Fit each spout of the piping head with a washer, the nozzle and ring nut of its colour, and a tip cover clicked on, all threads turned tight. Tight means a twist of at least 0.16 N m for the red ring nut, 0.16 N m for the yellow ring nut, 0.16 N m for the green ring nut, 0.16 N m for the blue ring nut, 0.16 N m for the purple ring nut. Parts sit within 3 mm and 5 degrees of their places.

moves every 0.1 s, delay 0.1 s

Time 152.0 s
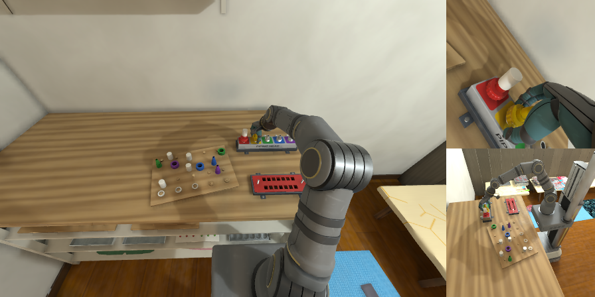C546 R539631393502600498469503595038t513514605i520564605m506565605e552560295

R502496501501445503500t500505500i500496500m500495500
R503498501501466503500t500500499i500496501m500494500
R502499500500484502500i500496501m500499500
Rt500502500i500499500m500498499
Rt500510499i499497499m500495498
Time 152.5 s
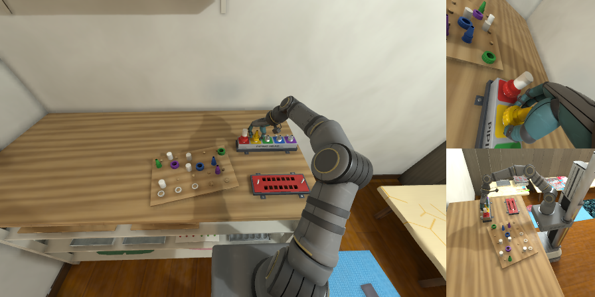C546 R539630394500600500417500556030t513517604i520560606m506560606e564572304

Rt501517497i499493498m499491497
R501500499500502500500t501519495i499490497m499489496
R500500500500517500500
R500500500500538500500t501519495i499490497m500488496
R500500500500556500500
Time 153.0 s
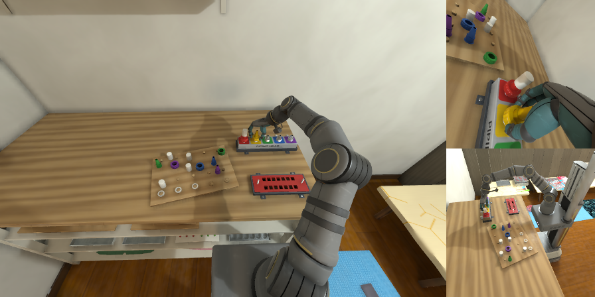C546 R539630394500600500418500557027t513520604i520559605m505559605e564572304

R500500500500566499500
R501501499500570500500
R501500499501571500500
R501500499501572500500
R501499500502572500500
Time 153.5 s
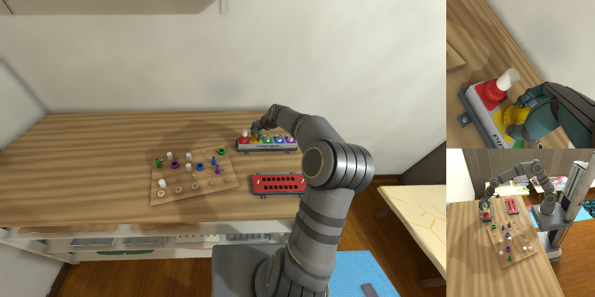C546 R539630394500600498484502599026t511520604i521559605m505559605e548559295

R501499500502573499500
R501499500502573498500
R501499500501573498500t504519494e461528529
R501499501501573497500
R501499500500571498500
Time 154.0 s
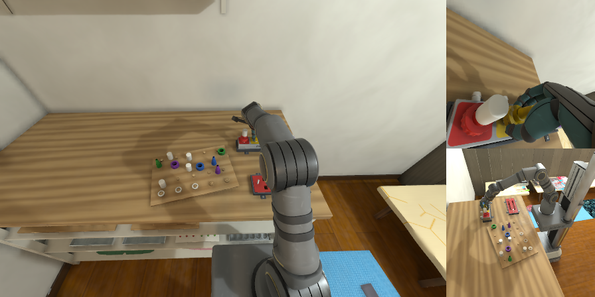C546 R539630394498600499570502571027t512520604i521559605m505559605e528561298

R501499501500569498500t503519495i498492498m500490497
R500499500500555499500t501510498i499497499m500496498
Rt500501500i500501500m500501500
R500499499500504499500t501500500i501502500m500501500
R500499499499474499500t502499500i501502500m500501500
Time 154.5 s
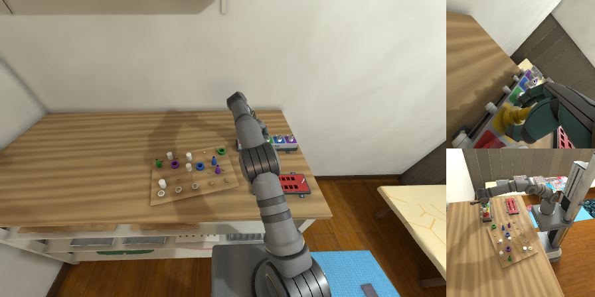C546 R540630394499600501600501497028t511518604i520558605m505559605e523580314

R500500499499451500500t502499500i500503500m500502500
R500500499500437500500t501498500i500504500m500503500
R500500498500431500500t500497500m500504500
R500500498500429500500
R499500498500428500500
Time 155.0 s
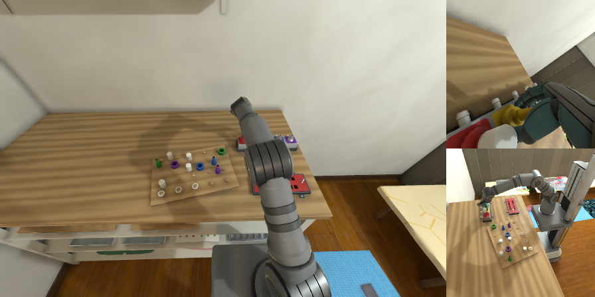C546 R540630394500600500587501549036t513515605i521563605m505563606e525566302

R499500499500428501500
R500499500501429501500t500501500
R501498501502430501500i499501501
R502497502502431501500
R502497502502430501500
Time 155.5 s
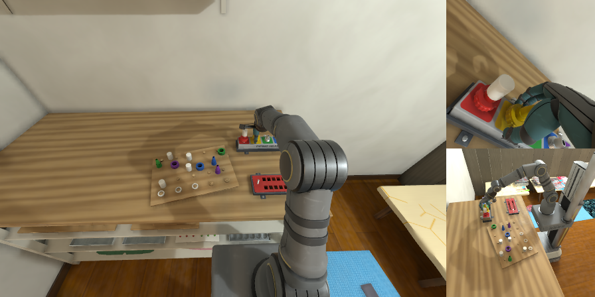C546 R539631393500600497512503599038t513514605i521564605m505564606e540558294

R501495502502429502500t500505500i500495500m500494500e563531520
R501495502502428503500i500494500
R502495502502438504500t500505500i500494500m500494500
R503497501501457503500t500502500i500494500m500500499
Rt499500500
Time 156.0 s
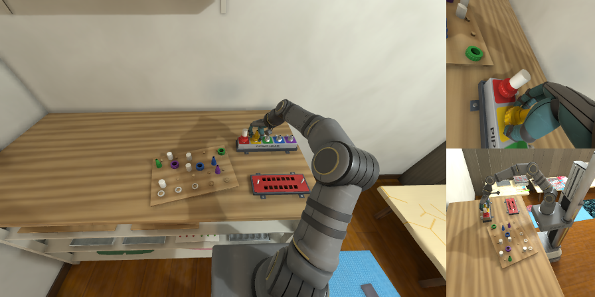C546 R539630394502600499429502570030t514517605i520560606m505560606e561568301

Rt499508499i499496499m500496499
Rt500515497i499492498m500492498
Rt500512497i499494498m500493499
Rt501512497i499492498m500493498
R501499500500510501500t501513497
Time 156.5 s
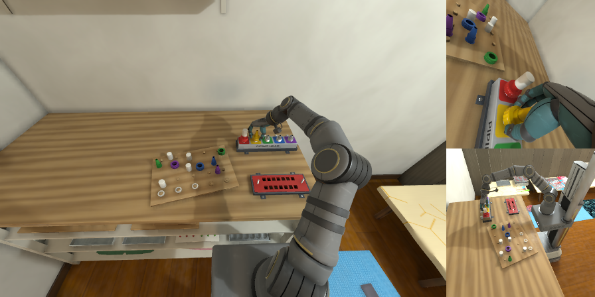C546 R539630394500600500416500554027t513519605i520559606m505559605e564573304

R501499500500529500500
R501499500500549500500
R500500500499563499500
R501501499500569500500
R501501499500571500500t501515497i499491498m499492498
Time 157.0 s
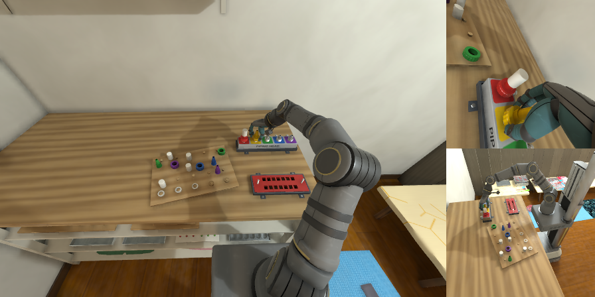C546 R539630394501600499443501582027t513519605i520558606m506559605e559565298

R501500499501572500500t502517495i499490497m499491497
R501499499501572500500t503518495i498489497m500490497
R501499500502572499500
R501498500502573498500
R501498500501573498500
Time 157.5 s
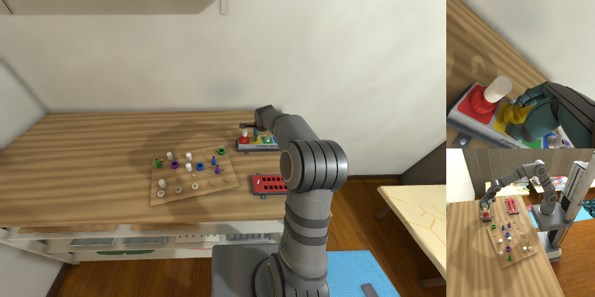C546 R539630394498600498532502595026t513520604i521559606m505559605e537558294

R501498500501573498500
R501499500500572498500
R501499500500570498500
R500499500500562498500t501513497i499493498m500495498
R500499499500543499500t500504500i500499500m500499500
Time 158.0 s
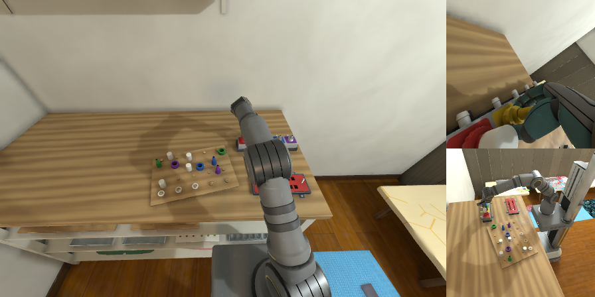C546 R540630394499600500596501529027t514518604i520557605m505558605e523570306

R500499499500517499500t501500500i500502500m500501500
R500499499500485500500t502499500i500502500m500501500
R500499499500459500500t502499500i500503500m500502500
R500499499500441500500t501498500i500503500m500503500
R500500499500433500500t500496500i500505500m500505500
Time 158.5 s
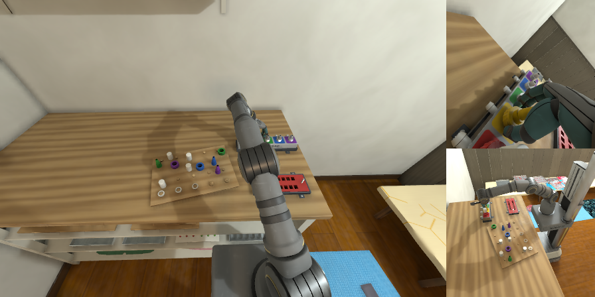C546 R540630394500600500598500518032t514516605i521560606m506560605e522571307

R500500499500429500500
R499500499500428500500t499498500
R499500499500428501500t499501500
R499500499501429501500
R501499500501430501500
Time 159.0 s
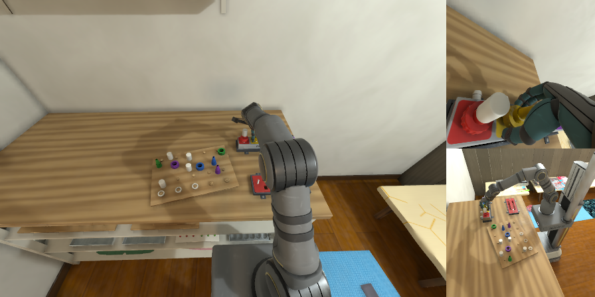C546 R539630394500600498553502585040t513512605i521565606m506565605e531559296

R501498501502431500500
R502497502502431501500e565515509
R501496502502430502500t500503500i499497500m500497500
R502495502502429503500t500506500i499494500m500495500
R502494502502431504500m500495500
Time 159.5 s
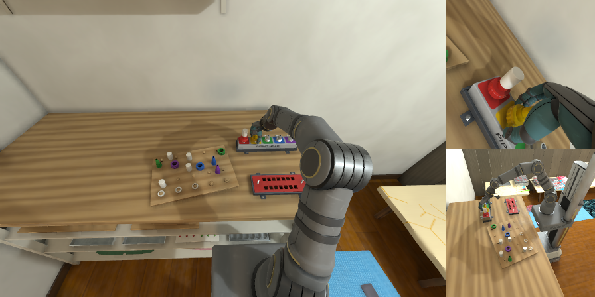C546 R539631393502600498465503594038t513514605i520564606m506565605e552560296

R503496501501449503500t500505500i500494500m500494500
R503498501501469503500t499500500i500494500m500494500
Rt499502499i500499499m500499499
Rt499509498i500496499m500496498
Rt500518496i499493498m500494497
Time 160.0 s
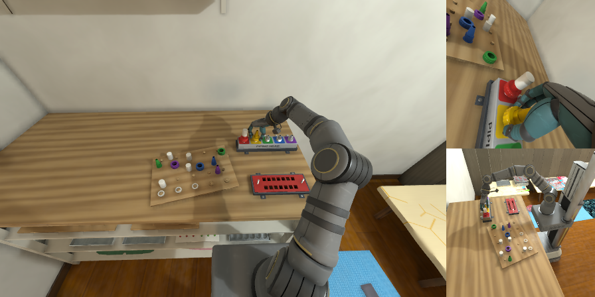C546 R539630394500600501417500555030t514516605i520559606m506559606e563572304

Rt500521494i499489497m499491496
R501499500500504500500m499491497
R500499500499521500500i498488497m499490497
R500499500499542500500
R500500500499559500500t500519495
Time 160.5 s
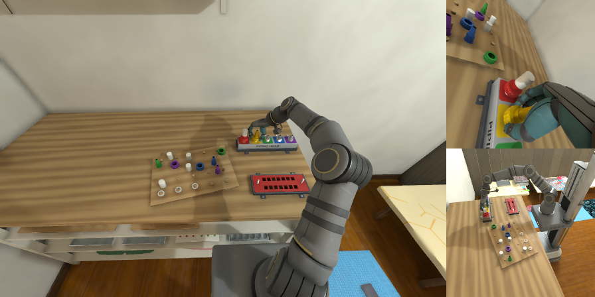C546 R539630394500600500418500558027t514519604i520559605m505559605e563572304

R501500500500568499500
R502500500500570499500
R502500500501570500500
R502499500501570500500
R502499500502570500500
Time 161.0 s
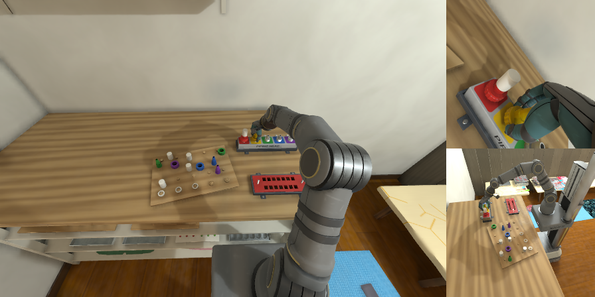C546 R539630394500600498487502599027t513519604i520558605m505559605e547559295

R502499500501571499500
R502499500501572498500
R502499499501573497500
R502499499500573497500
R502499499500572498500
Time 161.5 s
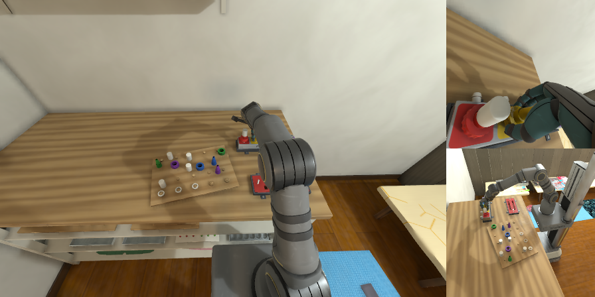C546 R539630394498600499571502570027t513519605i520558605m505559605e528562298

R501498499500569498500t501518495i499491497m500492497
R501499499500553499500t501509498i500496499m500497499
R500499498t500501500i500501500m500501500
R500499498500500500500t501500500i500502500m500501500
R501499499500471500500t501499500i500502500m500502500
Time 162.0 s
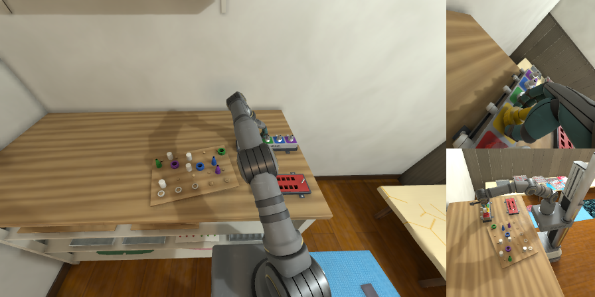C546 R540630394500600500600500497028t512518605i520558605m505559605e522581314

R500499499500449500500t501498500i500503500m500502500
R500500499500436500500t500497500i500504500m500504500
R500500498500430500500t499497500i500504500m500504500
R499501498500428500500i500503500
R499500498500428500500t499500500
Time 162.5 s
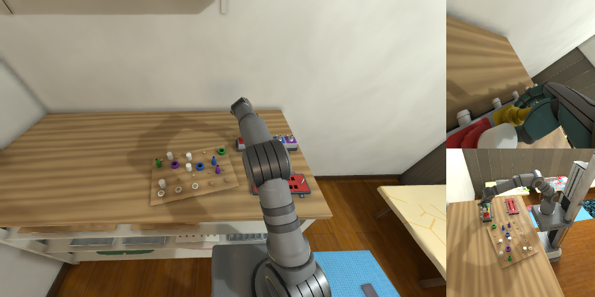C546 R540630394500600500586500551037t514514605i520563605m505563605e524566302

R499500499500428501500
R500499500501429501500
R501498501501431501500
R502497502502431501500e565509504
R501496502502430501500
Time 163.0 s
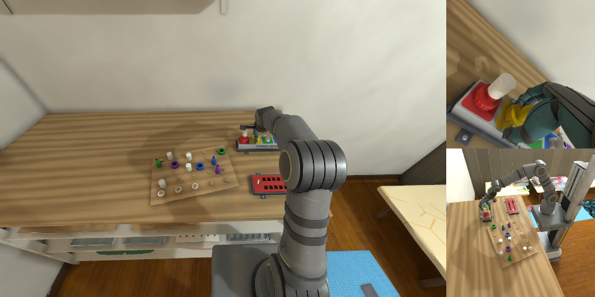C546 R539631393500600497510503600038t513514605i520564605m505565605e540558294

R501495502502429502500t500506500i500495500m500495500
R501494502502428503500
R502495502502439504500t500506500i500495500m500495500
R503497501501459504500t500501500i500495500m500495500
Ri500495500m501500500
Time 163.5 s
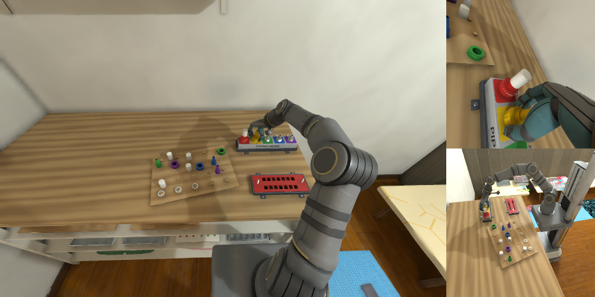C546 R539630394502600499427502569030t513517605i520560605m505561605e561568301

Rt499503499i500499500m500499500
Rt500511498i499496499m500496499
Rt501518496i499493498m500492497
Rt501521494i499490497m500490496
R500500500500512500500
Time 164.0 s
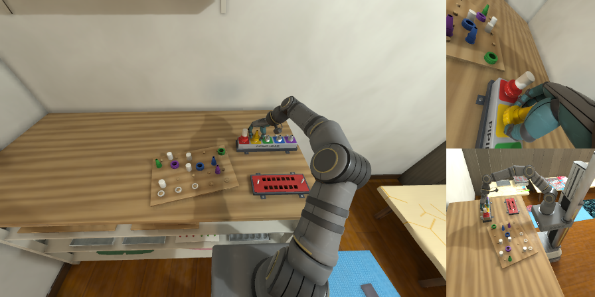C546 R539630394500600500416500554028t514519605i520559606m505560606e564573304

R500500500500532499500i498489497m499489496
R500500500500551499500
R500500500500564499500
R501500500500569500500
R502500500500570500500
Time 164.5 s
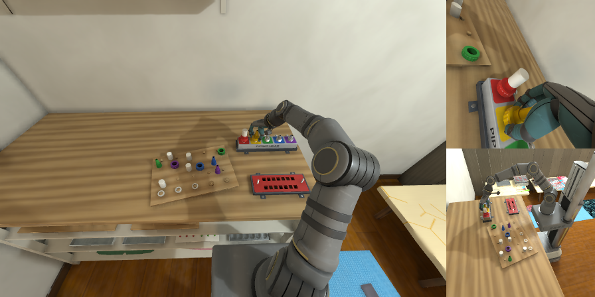C546 R539630394501600499445501583027t513519604i520558605m505559605e558564298

R502500500501570501500
R502500500501570500500
R502499500502571499500
R502499500501572498500
R501500500500490500500t506519495
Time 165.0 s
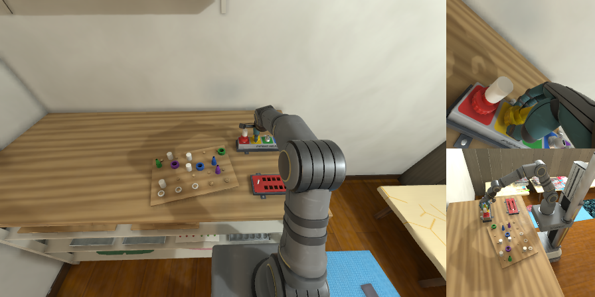C546 R539630394498600498532502595026t509520604i520558605m505560605e536558294

hold
Rt511519495
hold
hold
R498499500502500498500t501520494m501492497
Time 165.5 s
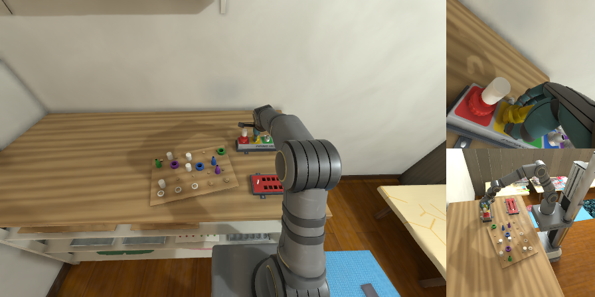C546 R539630394498600498527502596026t515520605i520559605m504558605e537558294

R498499500502507498500
R498500500502512497500t499520494i499488497
R498500500501514498500
R499500500501514499500
R499500501501515500500
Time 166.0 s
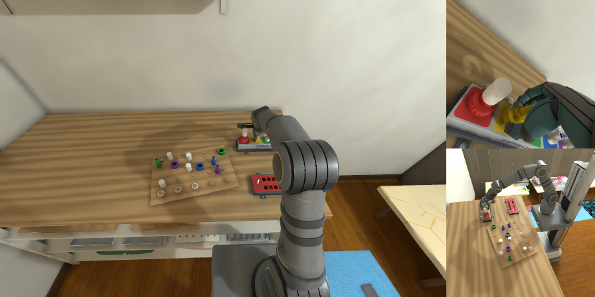C546 R539630394500600500534500594026t514520604i521559605m504558605e534558294

R499500501500515500500
R500500501500515500500
R500500500500515499500t505519495m500490497
R500500500500515499500
R500500500500515499500t508519495i497489497
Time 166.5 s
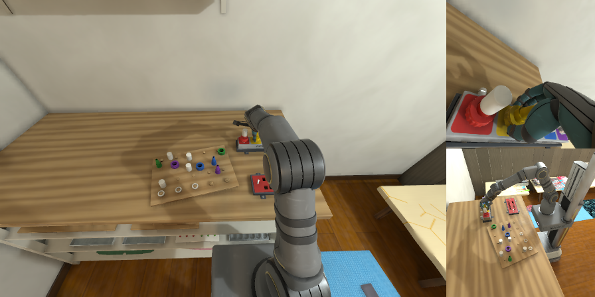C546 R539630394500600501551499586026t509520604i521558605m505559605e530559295

R501500500500515500500
R501500500500500500500
Rt511519495m500488496
hold
hold
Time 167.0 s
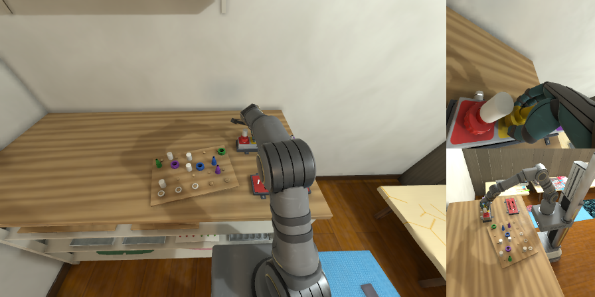C546 R539630394501600501559499581026t509520604i521558605m505560606e529560296

hold
R500499500500499500500t510518495i497490497m500490496
Rt504508499i499495499m500495499
R500499500500499500500t499500500i500501500m500501500
R500497500500499500500t499499500
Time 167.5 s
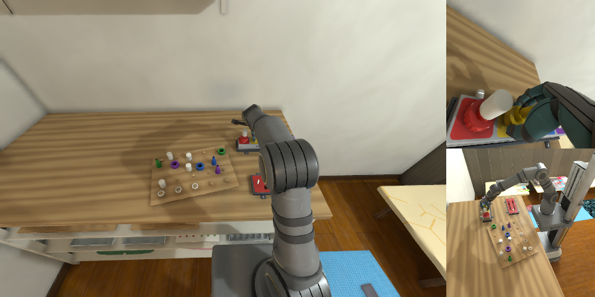C546 R539630394501600501556499583027t511520604i521558605m505560606e529559295

R501491500t500498500i500502500m500502500
R501483500t501500500i500499500m500499500
R501470500t501499500i500501500m500501500
R498461499
R488455496500498500500t501499500i499501500m500500499
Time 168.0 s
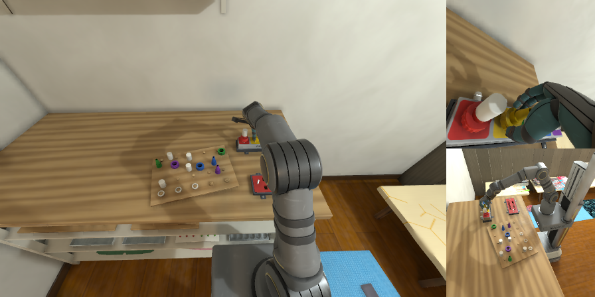C546 R539626394501600501555499583030t510518604i521560605m505561606e530559294

R474455493500495500500t502500500i499501500
R458468488500491500500
R445485484500488500500
R437501481499485500500t501500500
R434510480499484500500
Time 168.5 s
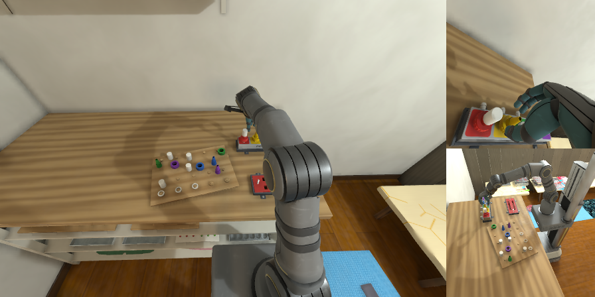C546 R529612391501600501549499587031t512517604i520561605m505561605e529556289

R433514480499483501500
R433516480500483501500
R433517481500483501500
R433517481500484500500
R433517481500484500500
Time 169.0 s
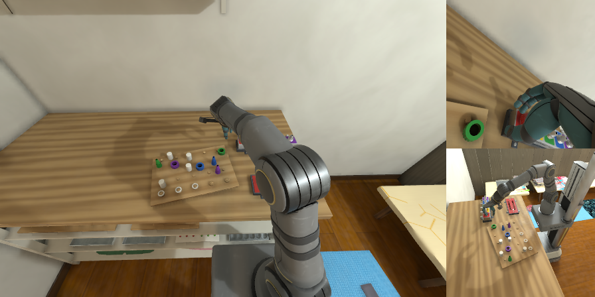C546 R503617384500600501529499596031t512517604i520561605m505561605e525555285

R433517480499484500500
R435517480499484501500
R437516481499484501500
R444514483500486501500
R452512486500488501500
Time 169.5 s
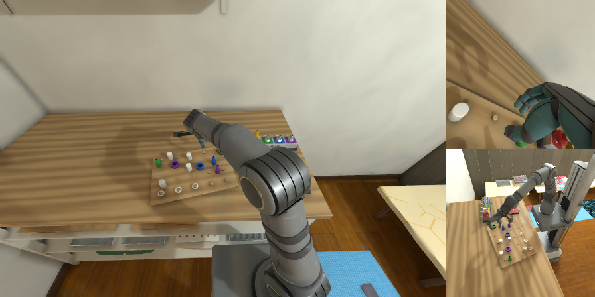C546 R478624376500600500509500600031t512517604i520561605m505561605e519557286

R464509489500491500500
R474507492500493500500
R485504495
R492502498
R498500500500499501500
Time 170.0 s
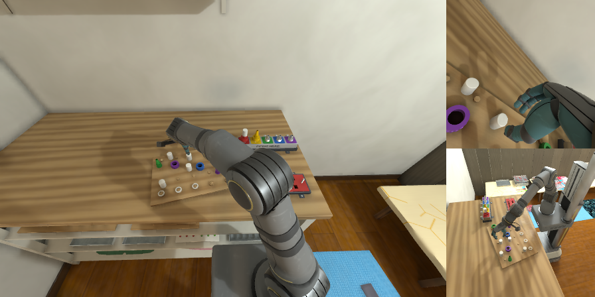C546 R463628372501600500496500600031t512517604i520561605m505561605e515559287

hold
hold
hold
hold
hold
hold
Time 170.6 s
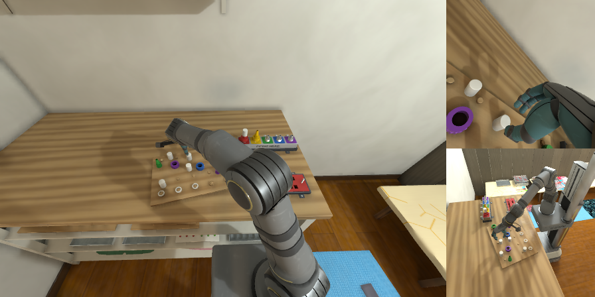C546 R462628372500600500495500600031t512517604i520561605m505561605e515559288

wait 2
R502506501
R502513501
R502521501
R501524500
R501522500
R501517500
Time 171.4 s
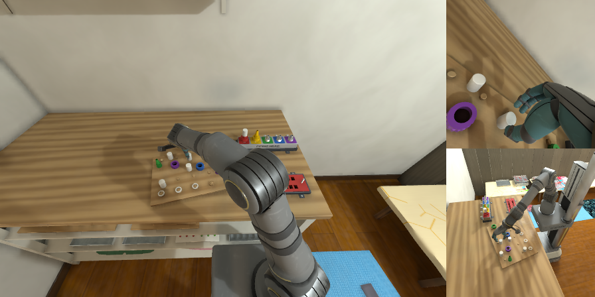C546 R463634372500600500495500600031t512517604i520561605m505561605e514560288

R501510500
hold
hold
Rt500503500i500497500m500498500
Rt500505500i500494500m500496500
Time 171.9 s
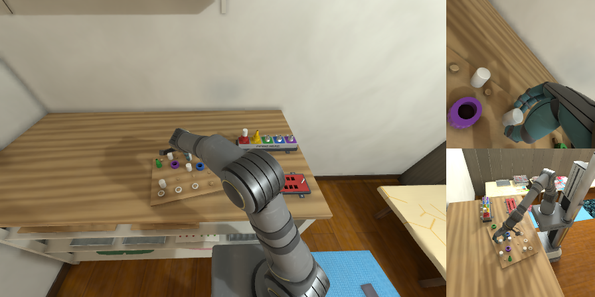C546 R463637372500600500495500600031t512517604i520561605m505561605e513561289

Rm500496500
Rt500505500i500494500m500496500
Rt500504500i500494500m500496500
Rt500504500i500494500m500496500
Rt500499500i499499500m500496500
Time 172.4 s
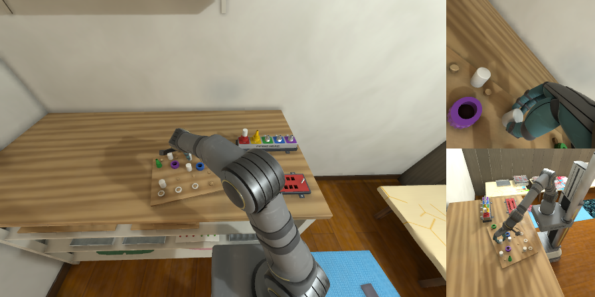C546 R463637372500600500495500600018t512523605i521553606m505555605e513561289

Rm500496500
Rm500496500
Rm500495500
Rt501506499i500496499m500499500
Rt501513497i499493498m500497498
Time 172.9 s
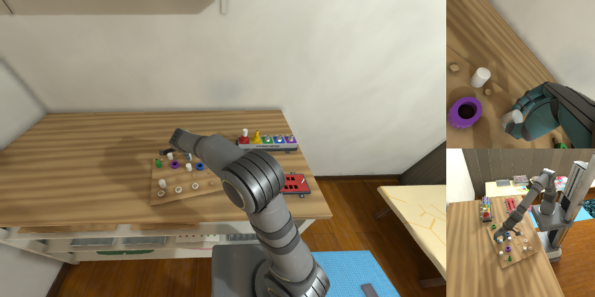C546 R463637372500600500495500600018t512521605i520553606m505551606e513561289

Rt501518495i499491497m500496497
Rt501516495m500495497
Rt501515496m500494498
hold
hold
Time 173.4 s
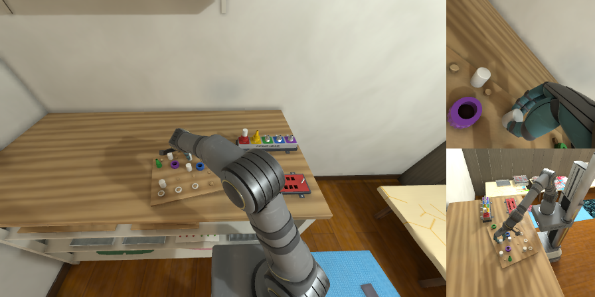C546 R463637372500600500495500600015t512524604i520552605m506551605e513561289

R502492501
R505484502
R517477505
R530474508
R547473513
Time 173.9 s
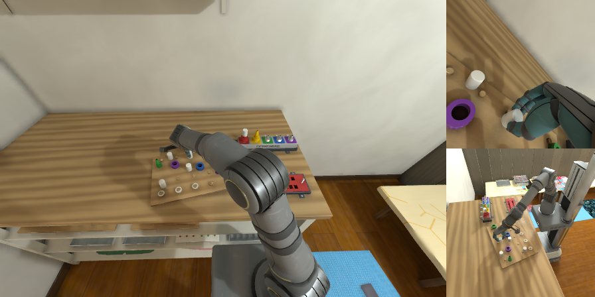C546 R465633373500600500495500600015t512524604i520552605m506551605e514560289

R559472517500499500500
R567472519501499500500
R571472520
R572473520501499500500t502515495i498491497m499493496
R572473521t503517495i498490497m499492496
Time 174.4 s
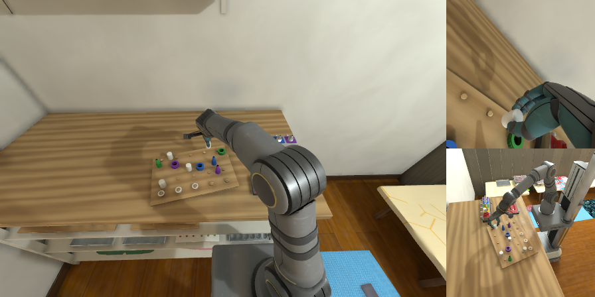C546 R487623379500600501494499600015t512524604i520552605m506551605e525555286

R572473521501499500500t503519494i498489497m499491496
R572473521501499500500t502520493i498489496
R572473520501498500500
R572474520
R572475520
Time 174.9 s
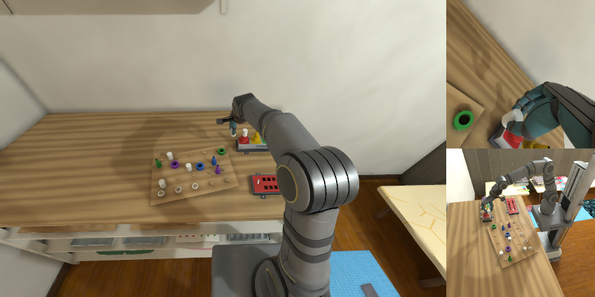C546 R514613387499600502493498600014t513524604i520552605m505550605e534553284

R569479519501499500500
R559491517501499500500
R546504513
R529514508501499500500
R516517504t500514496i499491497m500495498
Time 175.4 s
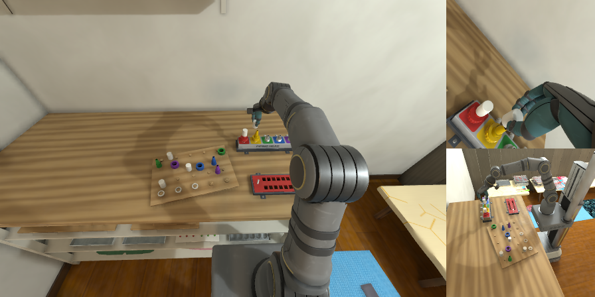C546 R537608393499600503491497600014t513524604i520552605m505550605e540554288

R507514501
hold
hold
hold
hold
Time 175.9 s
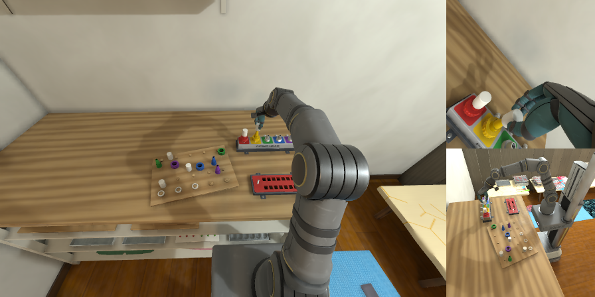C546 R540612394499600503491497600015t512524604i520552605m505551605e542555289

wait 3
R500500501
hold
hold
R500500500
hold
hold
R500503500
R500507500
R500512500
R500514500
R500515500501500500500
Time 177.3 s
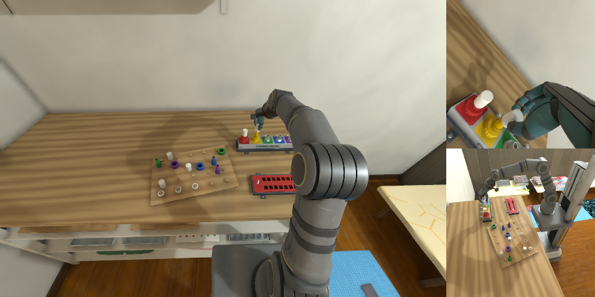C546 R540614394499600503491497600015t512524604i520552605m505551605e542555289

R500515500
R500512500
R500510500
hold
hold
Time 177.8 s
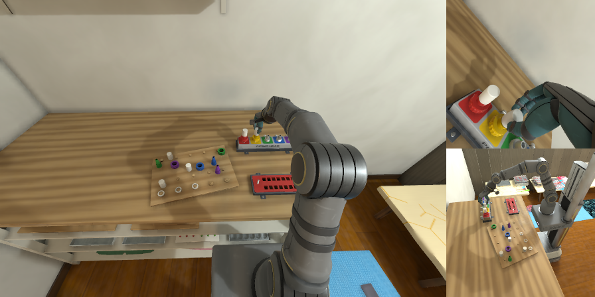C546 R539619394499600504491496600015t512524604i520552605m505551605e542555290

hold
hold
R501500500500499500500t501511497i499493498m500496498
Rt500504499i500498499m500498499
R501498500t500499500i500501500m500501500
